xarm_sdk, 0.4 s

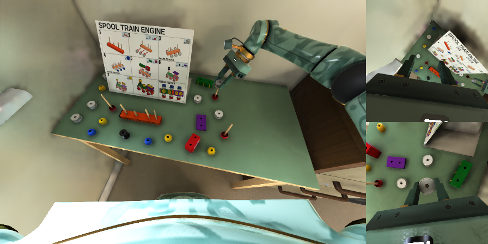R 622 -172 105, -13 49 -86, 97 26 0, 36. L 634 431 493, 30 5 -95, 27 -96 3, 58. Base. Camera 191 -1 488, 51 -1 -86, -1 -100 0
right.set_servo_cartesian([622.3, -171.8, 104.7, -179.8, -30.3, 105.0])
right.set_gripper_position(282)
left.set_servo_cartesian([633.5, 431.4, 493.2, 178.2, -17.9, 16.0])
left.set_gripper_position(448)
base.move(0.0, 0.0, 0.0)

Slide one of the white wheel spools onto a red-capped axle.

right.set_servo_cartesian([622.6, -171.9, 57.9, -179.8, -30.3, 105.0])
right.set_gripper_position(206)
left.set_servo_cartesian([633.9, 431.4, 493.1, 178.2, -17.8, 16.0])
base.move(0.1, 0.1, 0.0)
